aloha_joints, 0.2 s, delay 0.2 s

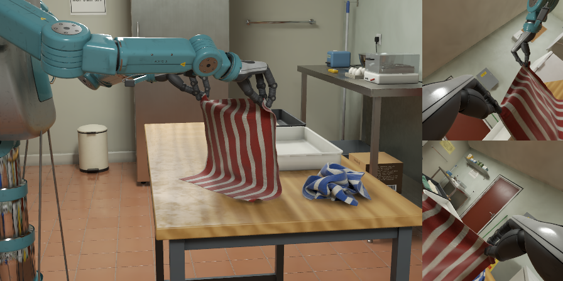R joints 60 45 -58 67 99 -26 -36, 664 -282 231, 43 25 -87, 75 44 50, 0, tips 15 41 125, 22 50 125, 3 46 124. L joints 44 10 -68 97 -26 -57 68, 540 -67 221, 63 -21 -74, -71 23 -67, 0, tips 9 -51 121, 20 -38 121, 4 -56 128. Torso joints 458. Base. Camera 364 -1643 437, 12 97 -21, 99 -13 -1
[0.761, 0.181, -1.187, 1.687, -0.445, -1.001, 1.187, 0.00, 0.009, -0.051, 0.121, 0.020, -0.038, 0.121, 0.004, -0.056, 0.128, 1.044, 0.794, -1.012, 1.168, 1.732, -0.446, -0.625, 0.00, 0.015, 0.041, 0.125, 0.022, 0.050, 0.125, 0.003, 0.046, 0.124, 0.458, 0.000, 0.000, 0.000]

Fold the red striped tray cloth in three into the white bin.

[0.748, 0.171, -1.178, 1.559, -0.490, -0.928, 1.250, 0.00, 0.018, -0.070, 0.112, 0.019, -0.031, 0.117, 0.005, -0.042, 0.120, 1.024, 0.649, -0.946, 0.967, 1.801, -0.463, -0.822, 0.00, 0.019, 0.070, 0.111, 0.018, 0.030, 0.115, 0.005, 0.039, 0.120, 0.458, 0.000, 0.000, 0.000]
